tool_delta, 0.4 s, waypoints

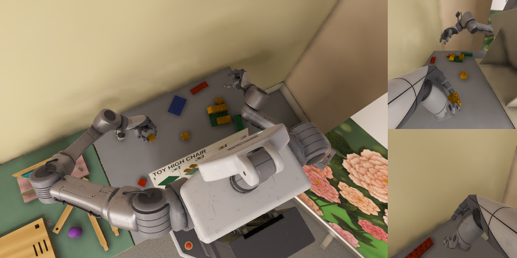R 205 1223 671, -63 73 27, 39 0 92, 27, tips 14 21 134, 17 81 135, 7 47 80, -11 44 71. L -150 1271 400, 38 84 -39, -72 0 -69, 13, tips 15 -29 134, 16 -70 135, 7 -48 69, -11 -45 61. Base. Camera 1335, 3 94 33, 100 -4 0

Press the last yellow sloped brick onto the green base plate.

R500500500500500500499t500500500i500501500m499500500r500500499 L503530436512503483487t504462484i508538481m500499499r500498499 B500500500
